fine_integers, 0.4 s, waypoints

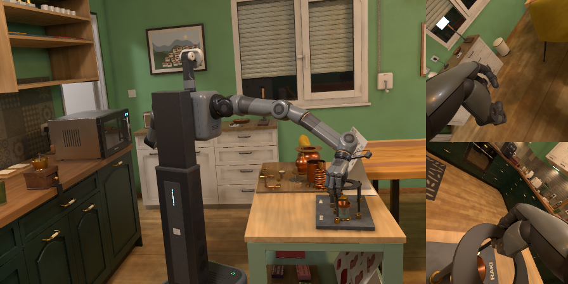R -142 -828 922, -13 4 -99, -98 13 14, 0, tips 16 40 121, 24 50 123, 6 54 123, -13 49 121. L 521 350 1056, 0 0 -100, -100 9 0, 17, tips 17 -23 108, 26 -69 109, 6 -44 75, -13 -40 67. Base. Camera -1621 -1286 1464, 80 56 -20, 56 -83 -8
-14226,-82784,92231,20165,-23059,-1840,0,1648,4024,12069,2373,4955,12301,560,5423,12267,-1275,4913,12120,52101,34989,105614,-21232,23155,54,1677,1735,-2331,10814,2600,-6916,10870,560,-4400,7471,-1312,-4037,6650,0,0,0

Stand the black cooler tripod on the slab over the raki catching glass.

-14330,-82579,91791,20293,-22989,-1945,0,2143,6735,10764,2181,2995,11287,560,3940,11372,-1238,4910,12120,52103,35071,105585,-21204,23182,46,1681,1745,-2260,10812,2599,-6871,10864,560,-4400,7482,-1328,-4025,6598,3,0,-2
